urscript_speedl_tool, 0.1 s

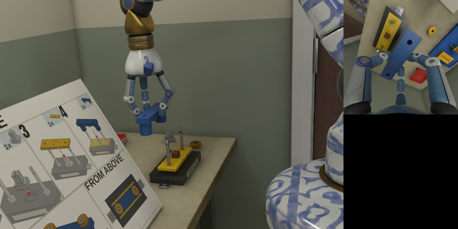R -74 261 919, 2 100 -1, -95 2 32, 34, tips 0 -31 147, 19 12 145, -19 12 145. Base. Camera 408, -2 29 96, 100 7 0

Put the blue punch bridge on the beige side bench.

speedl(in_tool([-0.013, 0.136, 0.180, 0.07, 0.01, -0.01]), a=5)
rq_move(220)
set_thumb([0.000, 0.000, 0.000])
set_index([0.000, 0.000, 0.000])
set_middle([0.000, 0.000, 0.000])
set_base([0.000, 0.000, 0.00])
